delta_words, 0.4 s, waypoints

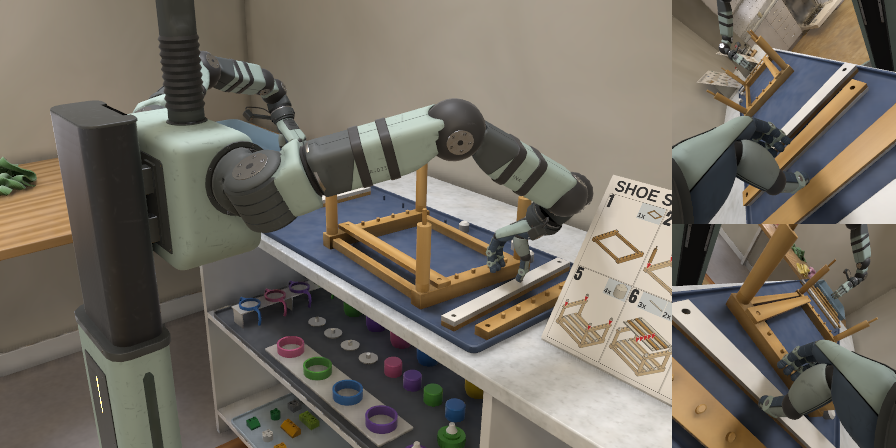R 305 569 1150, -5 100 -3, -64 -1 76, 42, tips 13 12 104, 18 66 106, 4 67 105, -10 67 102. L -131 538 1755, -3 100 -4, -62 1 79, 41, tips 13 -12 104, 18 -66 105, 3 -66 105, -11 -67 102. Base. Camera 634, -1 38 93, 100 2 0

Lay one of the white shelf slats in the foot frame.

R right 0 tipaway 0 open 1t500500500i500500500m500500500r500500500 L left 9 down 28 away 19 cw 2 close 1t500500500i500500500m500500500r500500500 B500500500
